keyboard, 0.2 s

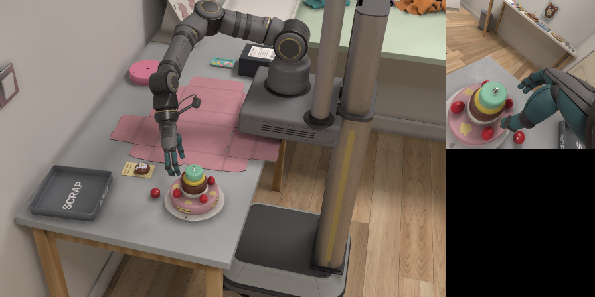R -105 987 1175, 24 97 -5, -16 -1 -99, 59, tips 12 3 104, 18 75 105, 3 75 105. Base. Camera 1120, 1 62 78, 100 -1 0

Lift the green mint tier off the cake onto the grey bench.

> d22 r11 s4 e3 l3
